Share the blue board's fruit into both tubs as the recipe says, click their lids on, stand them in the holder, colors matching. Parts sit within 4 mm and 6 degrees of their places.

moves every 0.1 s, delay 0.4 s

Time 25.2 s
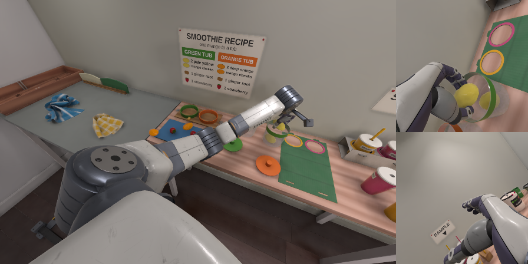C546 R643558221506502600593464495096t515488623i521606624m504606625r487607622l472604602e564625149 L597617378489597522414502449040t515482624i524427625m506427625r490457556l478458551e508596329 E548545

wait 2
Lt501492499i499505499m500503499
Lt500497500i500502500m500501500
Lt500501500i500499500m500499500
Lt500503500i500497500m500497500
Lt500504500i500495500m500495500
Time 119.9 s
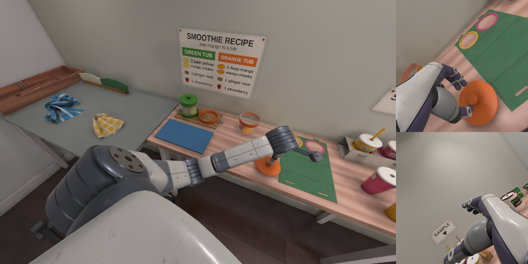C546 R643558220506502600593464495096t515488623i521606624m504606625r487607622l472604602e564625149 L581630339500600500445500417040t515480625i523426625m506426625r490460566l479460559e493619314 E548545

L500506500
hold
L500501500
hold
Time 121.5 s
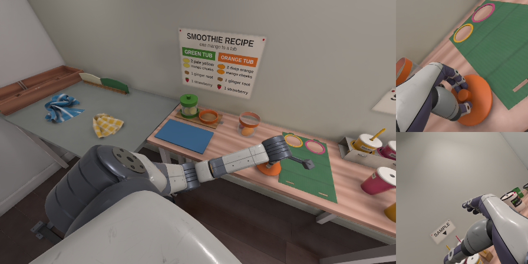C546 R643558220506502600593464495096t515488623i521606624m504606625r487607622l472604602e564625149 L581640339500600500445500417024t515473624i524433625m506435625r490460566l479460559e489622311 E548545

Lt501487497i499503499m500507498r500500498l500500499
Lt501485497m500507498r500500497l500500497
Lt501485496i499506498m500507497l501500497
Lm500508497r500500497
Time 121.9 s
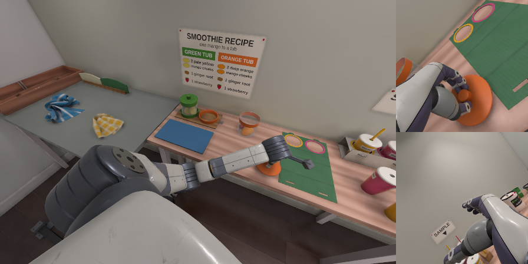C546 R643558220506502600593464495096t515488623i521606624m504606625r487607622l472604602e564625149 L581640339500600500445500417021t515473624i524437625m506436625r490460566l479460559e490622311 E548545

Lr500500497l501499498
Ll500500498
Lr500500497l500500498
Ll500500498
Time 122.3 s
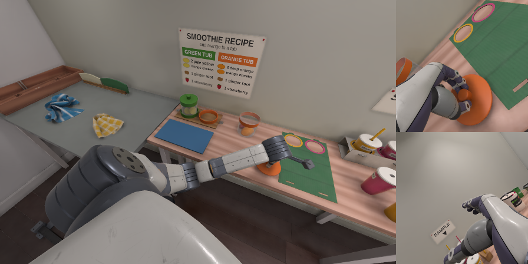C546 R643558220506502600593464495096t515488623i521606624m504606625r487607622l472604602e564625149 L581640339500600500445500417018t516470624i524437625m506438625r490460563l479460557e490622311 E548545

L500499500r500499497l500499498
L500493500
L500485501
L499476505r500499499l500499499
L497468511
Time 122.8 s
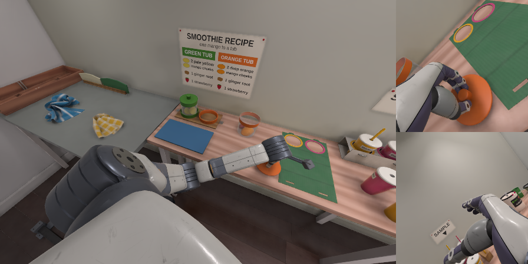C546 R643558220506502600593464495096t515488623i521606624m504606625r487607622l472604602e564625149 L581640339500600500445500417018t516470624i523437625m506438625r490460559l478460553e489622311 E548545

L495464521
L493464530r500499499l500500499
L491466538
L490469543
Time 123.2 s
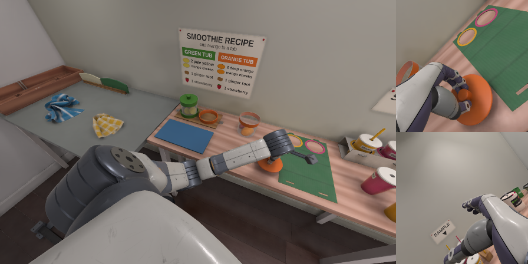C546 R643558220506502600593464495096t515488623i521606624m504606625r487607622l472604602e564625149 L580632341500600500445500417018t516470624i523437625m506438625r490459557l478459552e491620313 E548545

L490474546e498479524
L490477548e496479524
L489480549
L488483549
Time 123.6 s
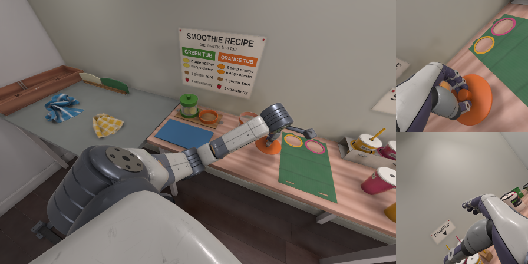C546 R643558220506502600593464495096t515488623i521606624m504606625r487607622l472604602e564625149 L577618354500600500445500417018t516470624i523437625m506438625r490458556l478458551e494614321 E548545

L489489545t500485495m500509496r500499500
L491494542t501483495i499508498m499510496
L492500535t501481494i499509497m499511495
L493505528t501480493
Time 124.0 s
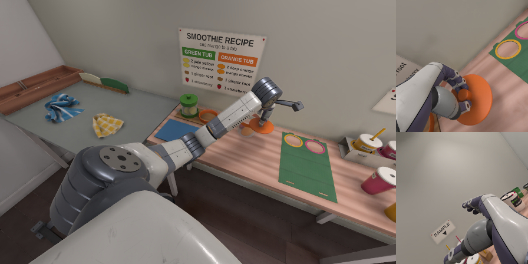C546 R643558220506502600593464495096t515488623i521606624m504606625r487607622l472604602e564625149 L573609372500600500445500417018t516470624i523437625m506438625r490458556l478458551e493605330 E548545

L496510517
L498511509
L499508503
hold
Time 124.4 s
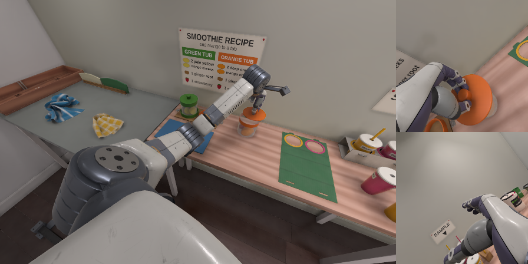C546 R643558220506502600593464495096t515488623i521606624m504606625r487607622l472604602e564625149 L569607391500600499445499417017t515470624i524437625m505439625r490457556l478458551e492598336 E548545

hold
hold
hold
L500504499
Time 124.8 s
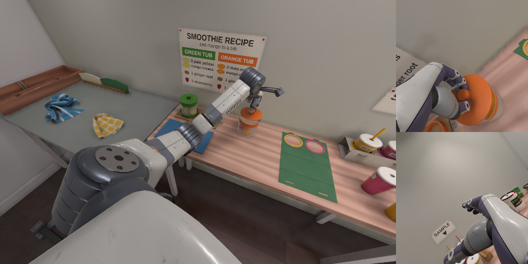C546 R643558220506502600593464495096t515488623i521606624m504606625r487607622l472604602e564625149 L568610395500600500445500417017t515469624i524437625m505438625r490457556l478458551e491598336 E548545

L500508498
L500509498
L500508499
L500508500
L500507500
L500506500
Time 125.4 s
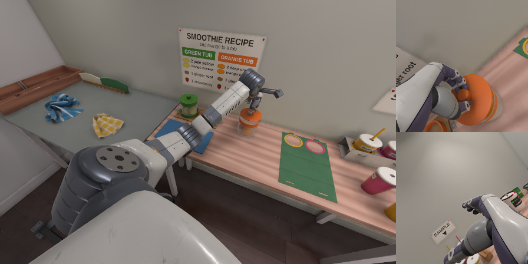C546 R643558220506502600593464495096t515488623i521606624m504606625r487607622l472604602e564625149 L568612394500600500445500417017t515469624i524437625m505438625r490457556l478458551e490599336 E548545

L500505500
L500505500
L500506500
hold
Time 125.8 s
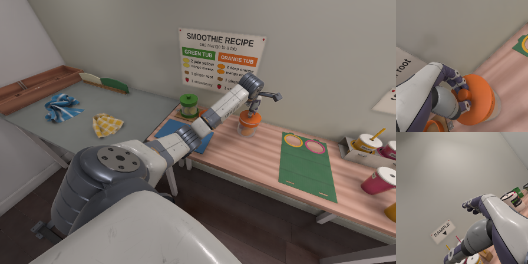C546 R643558220506502600593464495096t515488623i521606624m504606625r487607622l472604602e564625149 L568615394500600500445500417017t515469624i524437625m505438625r490457556l478458551e490601335 E548545

hold
hold
L500510500
L500515500
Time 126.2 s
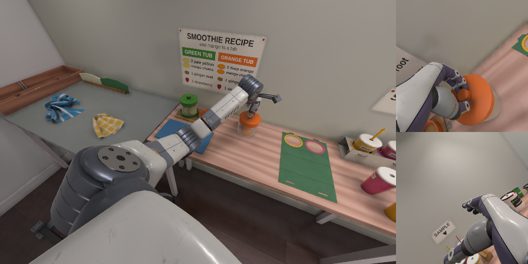C546 R643558221506502600593464495096t515488623i521606624m504606625r487607622l472604602e564625149 L568616394500600500445500417016t515469624i524437625m505439625r490457556l478458551e489601335 E548545

L500520500
L500525500
L500527500
L500529500
hold
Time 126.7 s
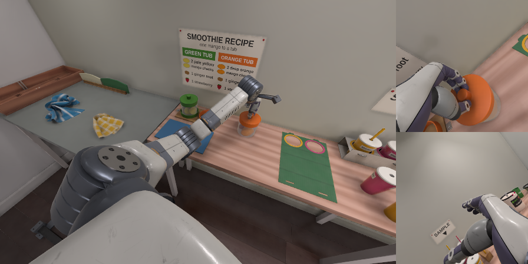C546 R643558221506502600593464495096t515488623i521606624m504606625r487607622l472604602e564625150 L568617395501600501445501417016t515470624i524438625m505439625r490457556l478458551e490602335 E548545

L500527501
L500520501
L500511501
L500503500
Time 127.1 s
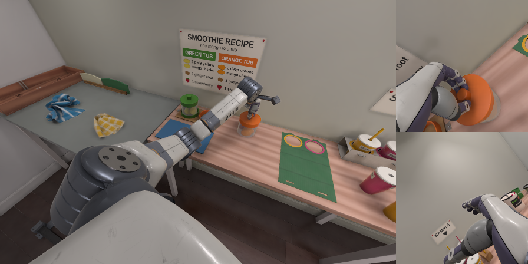C546 R643558221506502600593464495096t515488623i521606624m504606625r487607622l472604602e565625151 L569617396502600502445502417016t515469623i524437625m505439624r490457556l478458551e490602336 E548545

L500497500
L500491500
L500486500
L500480500
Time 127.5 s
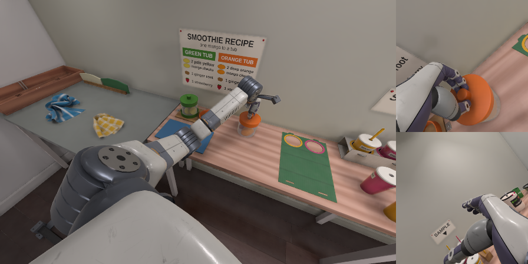C546 R643558221506502600593464495096t515488623i521606624m504606625r487607622l472604602e564625150 L568617395501600500445501417016t515469623i524437624m505439624r490457556l478458551e490602335 E548545

L500480500
L500482500
L500486500
hold
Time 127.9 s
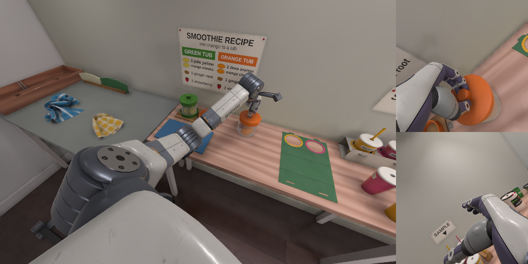C546 R643558220506502600593464495096t515488623i521606624m504606625r487607622l472604602e564625149 L568615394500600500445499417017t515469623i524437625m505438625r490457556l478458551e490600335 E548545

L500497500
hold
hold
hold
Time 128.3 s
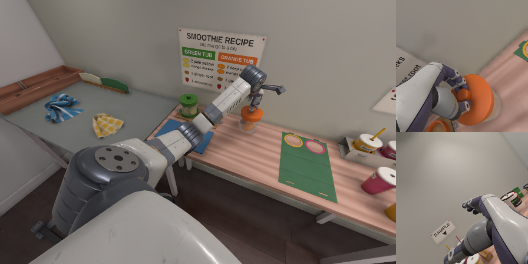C546 R643558220506502600593464495096t515488623i521606624m504606625r487607622l472604602e564625149 L568608394500600500445500417017t515469624i524437625m505438625r490457556l478458551e491597336 E548545

L500499499
L499499500
L494497502
L488495506
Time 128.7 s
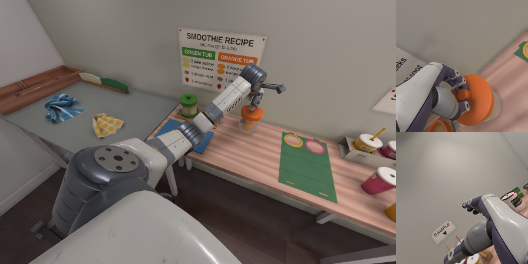C546 R643558220506502600593464495096t515488623i521606624m504606625r487607622l472604602e564625149 L568607394500600500445500417017t515469624i524437625m505438625r490457556l478458551e492597337 E548545

L480494510
L472494514
L465495518
L460497520
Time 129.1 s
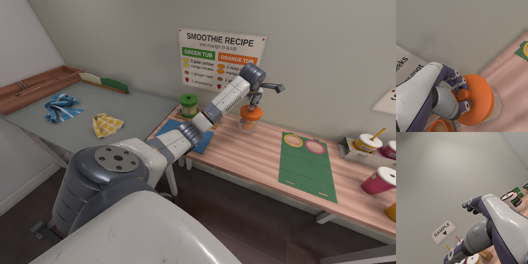C546 R643558220506502600593464495096t515488623i521606624m504606625r487607622l472604602e564625149 L566606395500600500445500417017t515469624i524437625m505438625r490457556l478458551e491597337 E548545

L458497521
L458498521
L458499522
L458502522
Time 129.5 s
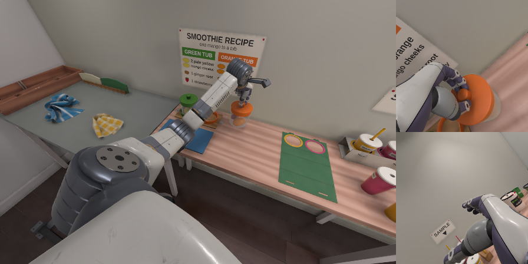C546 R643558220506502600593464495096t515488623i521606624m504606625r487607622l472604602e564625149 L554604401500600500445500417017t515469624i524437625m505438625r490457556l478458551e484597339 E548545

L459502522
L460504522
L464505520
L470508516
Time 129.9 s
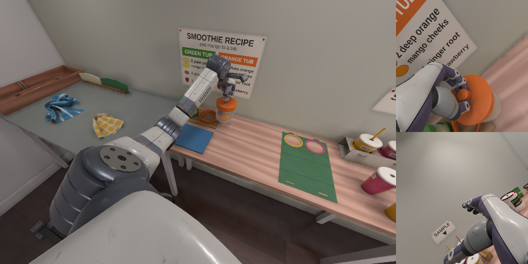C546 R643558220506502600593464495096t515488623i521606624m504606625r487607622l472604602e564625149 L536604411500600500445500417017t515469624i524437625m505438625r490457556l478458551e472596341 E548545

L482513509
L493519503
L499518500
L501514499
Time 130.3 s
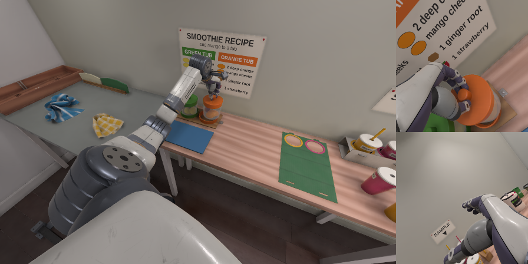C546 R643558220506502600593464495096t515488623i521606624m504606625r487607622l472604602e564625149 L520606419500600500445500417017t515469624i524437625m505438625r490457556l478458551e462595342 E548545

hold
L500502500
hold
hold
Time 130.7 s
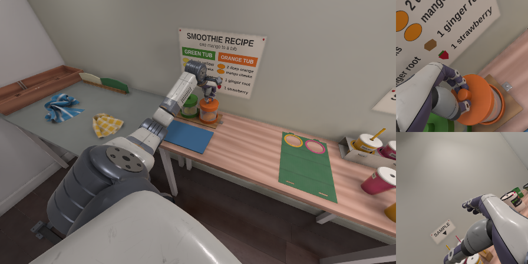C546 R643558220506502600593464495096t515488623i521606624m504606625r487607622l472604602e564625149 L517613421500600500445500417017t515469624i524437625m505438625r490457556l478458551e459597340 E548545

Lt502485496i499506498m500508497
L500499500t500495499i500502500m500503499
L500498500t500501500i500499500m500499500
Lt500503500i500497500m500497500
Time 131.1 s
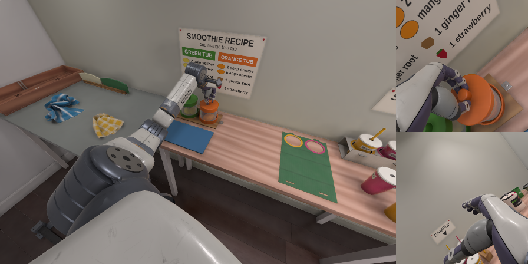C546 R643558220506502600593464495096t515488623i521606624m504606625r487607622l472604602e564625149 L517615421500600500445500417017t515470624i524437625m505438625r490457556l478458551e459598340 E548545

L500498499t500504500i500495500m500495500
L500497499t500509500i500490500m500488500r500502503l501501504
L500493500i500492500m501491500r500501503l500501503
L500487499t500505500r500502507l501502506
L499479495r500500504l500501503
L496474488r500500504l500500503
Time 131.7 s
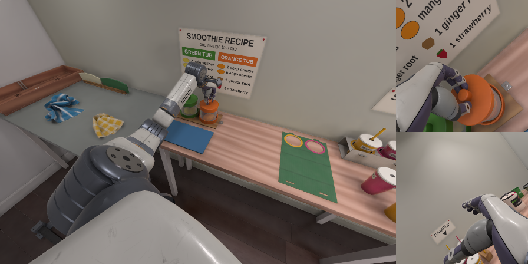C546 R643558220506502600593464495096t515488623i521606624m504606625r487607622l472604602e564625149 L517614421500600500445500417023t515473624i524434625m505435625r490457556l478458551e459597340 E548545

L491472474r500500502l500500502
L487474461e475503493
L486478456r500500502
L485482456r500500502l501500501
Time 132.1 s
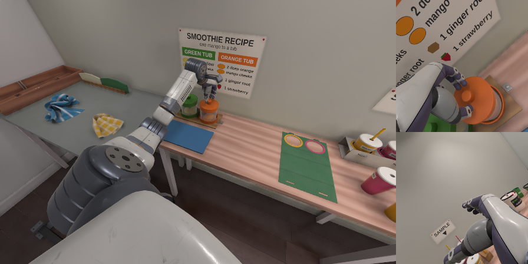C546 R643558220506502600593464495096t515488623i521606624m504606625r487607622l472604602e564625149 L517609420500600500445500417039t515480624i524426625m506426625r490459562l478461556e459596341 E548545

L487485461r500501501
L489487467499500500500r500501501
L492489476l500500501
L495490484
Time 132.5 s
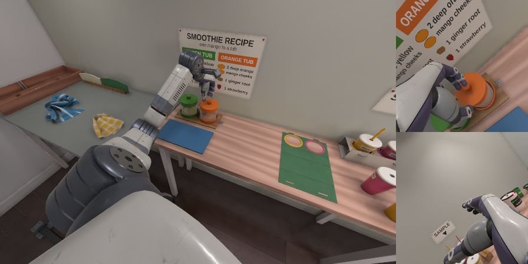C546 R643558220506502600593464495096t515488623i521606624m504606625r487607622l472604602e564625149 L513599409500600501445501416039t515480624i524426625m506426625r490459564l478461558e450597339 E548545

L498494492
hold
L500500500
hold
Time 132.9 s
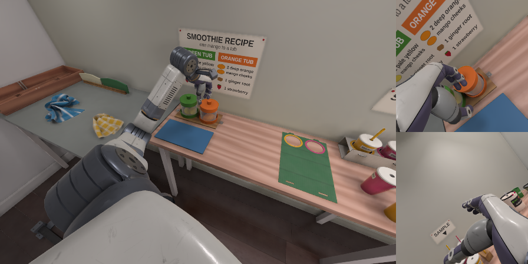C546 R643558220506502600593464495096t515488623i521606624m504606625r487607622l472604602e564625149 L508593393500600501445501416039t515480624i524426625m506426625r490460566l479461559e444599336 E548545

hold
hold
hold
hold
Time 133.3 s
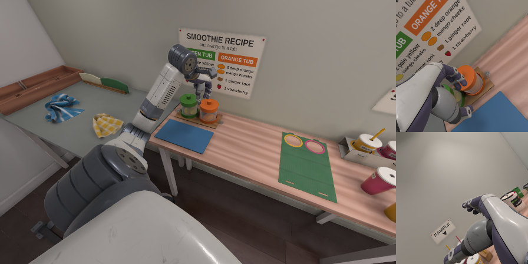C546 R643558220506502600593464495096t515488623i521606624m504606625r487607622l472604602e564625149 L507591390500600500445500416039t515480624i524426625m506426625r490460566l479461560e444598336 E548545

hold
hold
hold
hold
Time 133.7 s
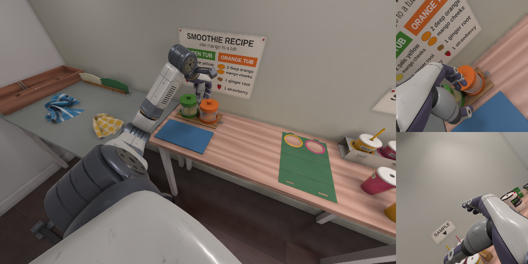C546 R643558220506502600593464495096t515488623i521606624m504606625r487607622l472604602e564625149 L507591390500600500445500416039t515480624i524426625m506426625r490460566l479461560e444598336 E548545

hold
hold
hold
hold
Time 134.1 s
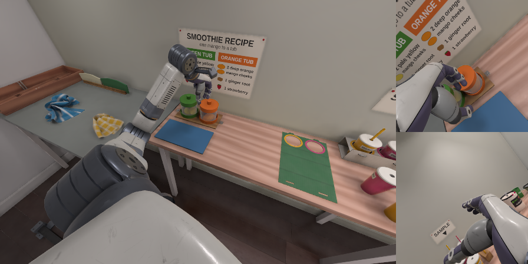C546 R643558220506502600593464495096t515488623i521606624m504606625r487607622l472604602e564625149 L507591390500600500445500416039t515480624i524426625m506426625r490460566l479461560e444598336 E548545

done
